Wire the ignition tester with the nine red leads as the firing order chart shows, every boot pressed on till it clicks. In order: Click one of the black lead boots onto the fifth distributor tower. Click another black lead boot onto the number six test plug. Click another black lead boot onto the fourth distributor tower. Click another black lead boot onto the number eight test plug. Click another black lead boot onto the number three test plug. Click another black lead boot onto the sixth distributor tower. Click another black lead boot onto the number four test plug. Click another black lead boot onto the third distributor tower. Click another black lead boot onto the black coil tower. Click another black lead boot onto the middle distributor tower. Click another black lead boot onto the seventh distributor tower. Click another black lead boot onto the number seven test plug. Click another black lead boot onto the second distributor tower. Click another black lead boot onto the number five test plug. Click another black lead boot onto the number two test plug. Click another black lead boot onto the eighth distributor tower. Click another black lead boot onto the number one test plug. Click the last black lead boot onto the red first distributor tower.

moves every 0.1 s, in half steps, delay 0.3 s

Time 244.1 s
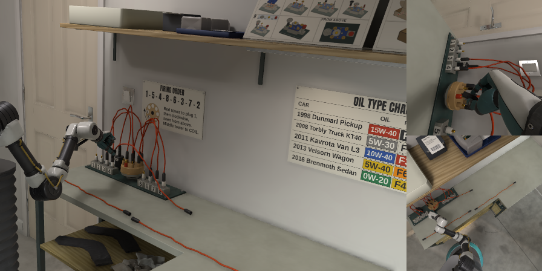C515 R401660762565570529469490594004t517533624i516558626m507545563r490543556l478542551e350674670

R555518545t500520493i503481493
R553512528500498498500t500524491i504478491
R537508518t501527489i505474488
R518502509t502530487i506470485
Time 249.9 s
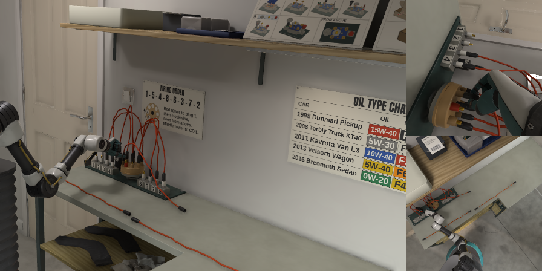C515 R410669779576552540458491590005t514534624i516562626m507545562r490543556l478542550e347673676

Rt501500501i500499500m500500504
R493494496t500501501i500499500m499501504r500500504l500500502
R489490493m500500502r500500502
R480484489m500500502r500500502l500500502
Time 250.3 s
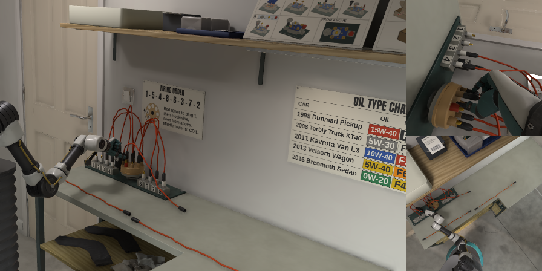C515 R410669779575552540457492590014t515527624i515567625m507544568r490541560l479540556e347673676

R469478484t500499500i500501500m500500502l500500502
R450466471500502500500m500500502r500500502
R442462454500506500500r500499501
R455468433500512502500t500499500m500500501l501499501
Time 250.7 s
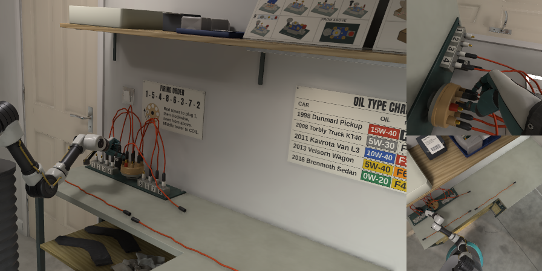C515 R409668778576552540457492590013t515528625i515567626m507544572r490541564l478540558e346674676

R488482418500518502500
R533496418499526504500
R569506423499530504500
R588510430499532506500
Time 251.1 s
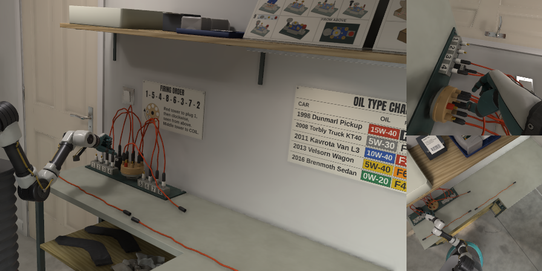C515 R400662769577552538461491592014t515527625i515568626m507544573r490540566l478540559e339677672

R591512435499534506500
R591512435499538506500
R589512436499540504500
R591512435497542503500
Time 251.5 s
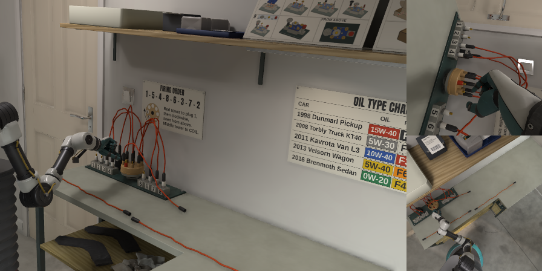C515 R411663753581555523479491597015t515526625i515568626m507544574r490540566l479539560e349676658

R591510436497542505500
R591510436499542506500
R590510438499542506500
R591512436499542506500
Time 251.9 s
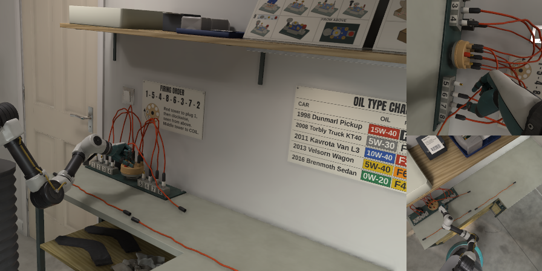C515 R429667740582558501505492600015t515526625i515568626m507544574r490540566l479539560e362670649

R591510435499540506500
R591510435499540506500
R593510435497538505500
R594512433497538505500
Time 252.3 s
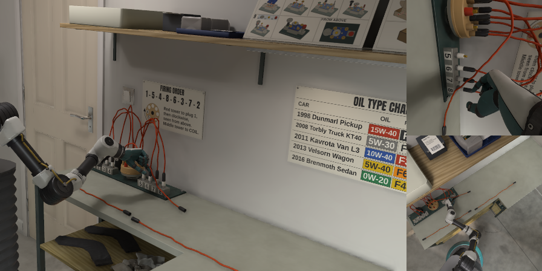C515 R448670726575561477534494594015t515526625i515568626m507544574r490540566l479539560e371664647

R594514433499534504500
R594518433499532504500
R586526437499528504500
R574542447498524501500
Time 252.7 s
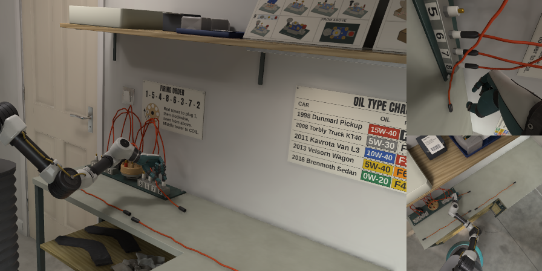C515 R466673712564564458557497582015t515526625i515568626m507544574r490540566l479539560e378657649

R558556459498518501500
R528554478500510500500
R508540494500504500500
R496518501
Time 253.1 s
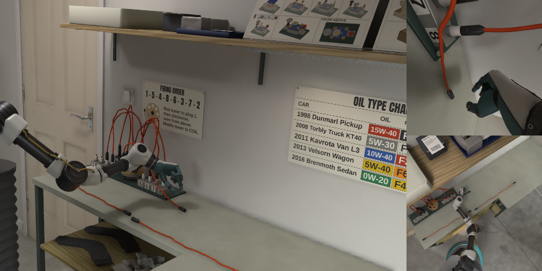C515 R484679699552565445573499568015t515526625i515568626m507544574r490540566l479539560e382653656

hold
hold
hold
R496508501
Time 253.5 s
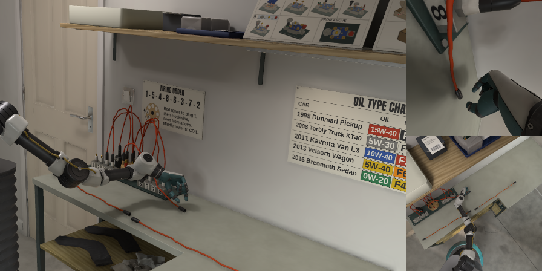C515 R488688696548566442577500564015t515526625i515568626m507544574r490540566l479539560e381653662

R496520501
R496528501
R498528500
R496526499
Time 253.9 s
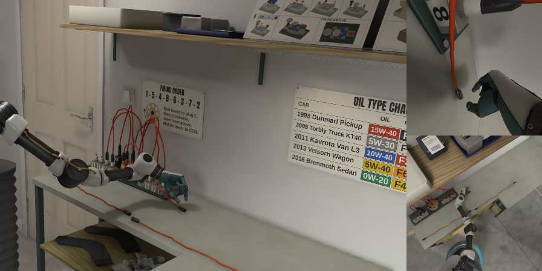C515 R488688697549565442576500565015t515526625i515568626m507544574r490540566l479539560e381653662

R496524499
R496516499
R498510500
R496502499
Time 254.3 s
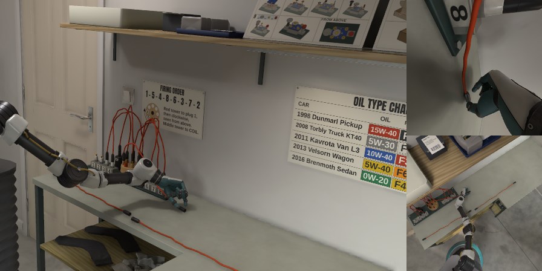C515 R488695697549565442576500565015t515526625i515568626m507544574r490540566l479539560e380654665

hold
hold
Rt501506500i500494500
hold
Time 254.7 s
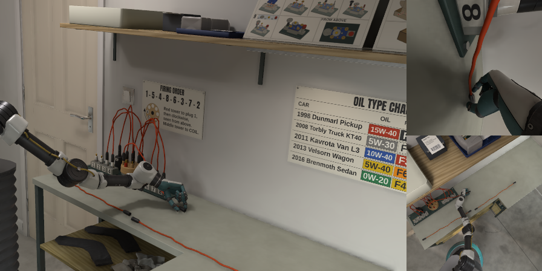C515 R488697697549565442576500565015t515526625i515568625m507544574r490540566l479539560e380654666

Ri501494500
Rt501505500i501493500
Rt501505500i501493500
Rt500505500i501491499
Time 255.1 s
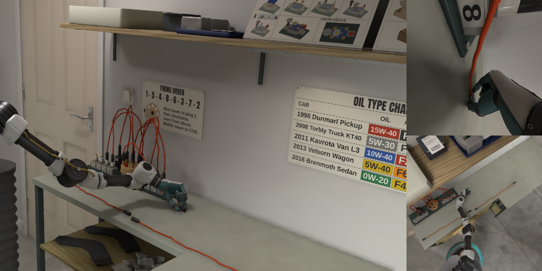C515 R488698697549565442576500565010t514530625i515565626m507544574r490540566l479539560e379654666

R497500497t500501500i501492499
Rt501507498i502489497l500500499
Rt502514495i503484494m500500497r500500497l500500497
Rt502519493i503480492l501500497
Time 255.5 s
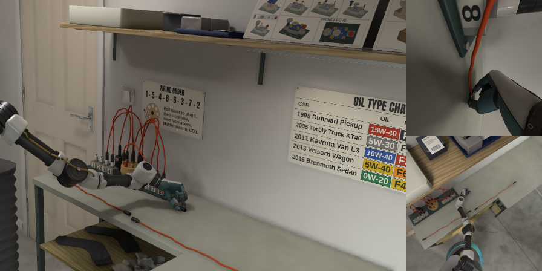C515 R488697697549565442576500565004t515534625i515562627m507544574r490540566l479539560e379654666

Ri504480492m500500497r500500497
R497492497i504479492m500500497r500500497l501501497
R497486497m500500497
R495482497m500500497r500500497l500500498
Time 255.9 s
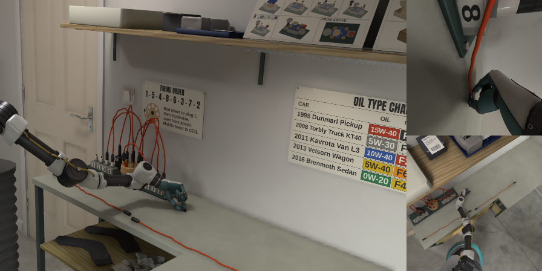C515 R488697697549565443576499565002t515535624i515560626m507544572r490540564l479539557e380654666

R497478497t502512496i501485495m500500497r500500497l500500498
Rt502508498i500489497m500500497l500500498
Rm500500497r500501498l500501498
R496494499
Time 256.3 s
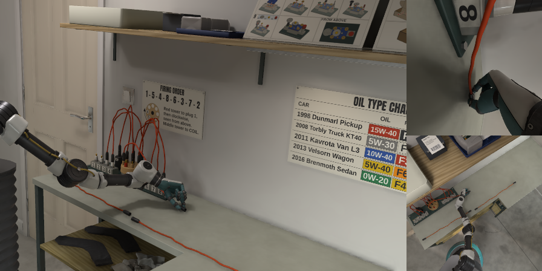C515 R488696697549566442576500565002t515535624i518559626m507544568r490540561l479540554e380654665

Rt501510497m500501498l500501499
Ri501490497r499501499l500501499
hold
R497486497502502500500t502515495i502486495r500502499
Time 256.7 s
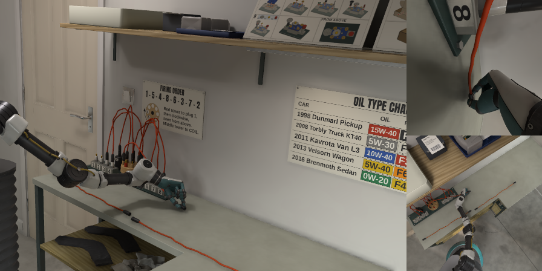C515 R488695697549565442576500565003t515533625i516559627m507544564r490540558l479540552e380654664

R499472498506504500500t502519494i503482493
R494450500513508499500t502519493i503481492
R486432507523514500500
R474426514529520499500i502482493r499501499
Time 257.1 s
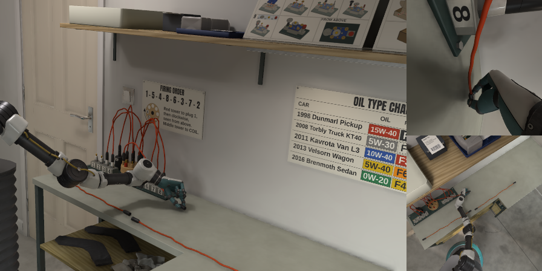C515 R487694697549566442576500564003t515534625i516559627m507545563r490541557l478541551e380654664

R462434521533522500500t503521492i503480492
R452452527533522500500t502519493i503482493
R451462531535524499500t503520493i504480492
R451474531535524499500t502519494i503481493m500500499
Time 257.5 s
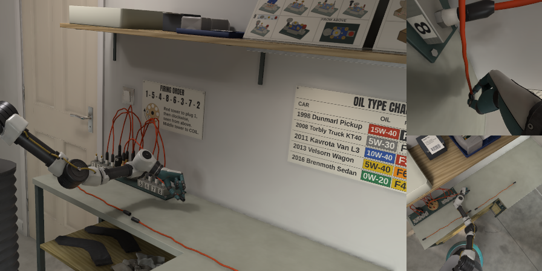C515 R485683699544573448582491557003t515534624i516559626m507545563r490543556l478541551e382652660

R451478529535524499500
R452480527533522500500
R454482525533522500500
R454484525535522501500
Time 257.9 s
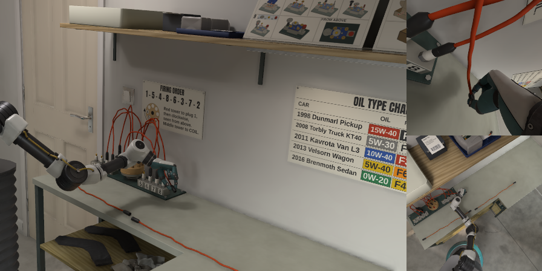C515 R476677705537584460589479540003t515534624i517559626m507545563r490543556l478541551e381654657

R454486525535524499500
R454486525535524499500
R454486525533522498500
R454486525533522500500
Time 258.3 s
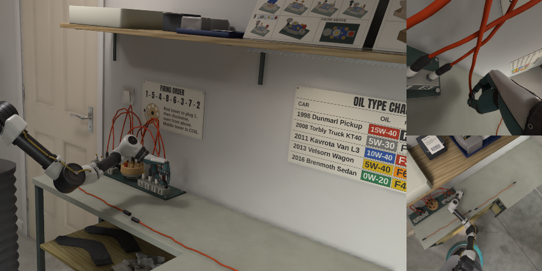C515 R467674711533591476594472520003t515535625i515559626m507545562r490543556l478541551e379656656

R454486525535522501500
R456486526535522501500
R455486524535522499500
R455486524533524498500
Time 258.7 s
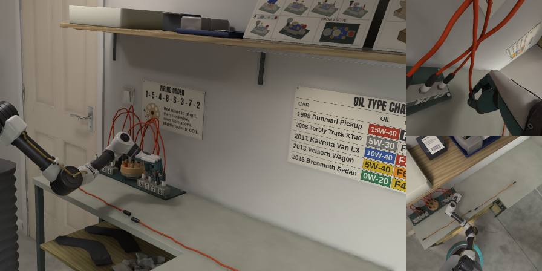C515 R458672717531595493595469498003t515535625i515559626m507545562r490543556l478541551e376659657

R452488525533524500500
R452488527533522500500
R451488529535522499500
R449486528535522499500
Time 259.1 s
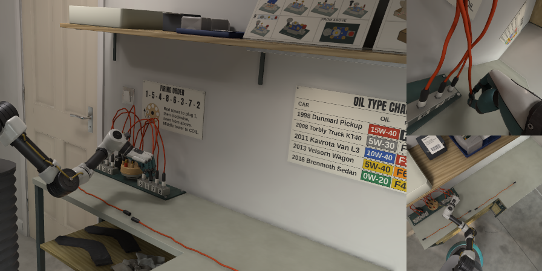C515 R450670722532594511593472476003t515535625i515559626m507545562r490543556l478541551e372663659

R448486532535522499500
R445486536533522500500
R444488541535524501500
R454492550535524501500
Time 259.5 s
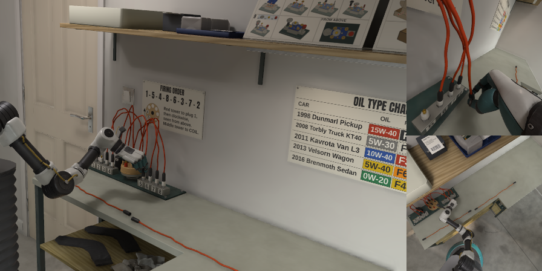C515 R441668729535589528587479456003t515535625i515559626m507545562r490543556l478541551e365667664

R477500564535522499500
R505508569527516499500
R531514566515510500500
R540514554
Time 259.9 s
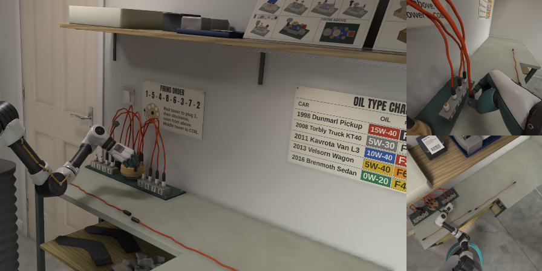C515 R431666738541581542579492439003t515535625i515559626m507545562r490543556l478541551e356670673

R534510538t503522491i504477491
R521506524t503525490i505474489
R511502513t504529487i505471486
R504498507t503521492i501477490l500501499
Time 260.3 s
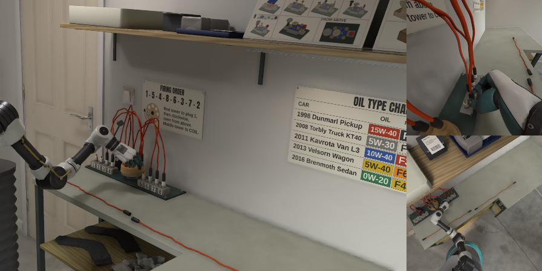C515 R436669751545575548573500432003t515535625i515559626m507545562r490543556l478541551e354666685

Rt503517494i502481493
hold
hold
hold
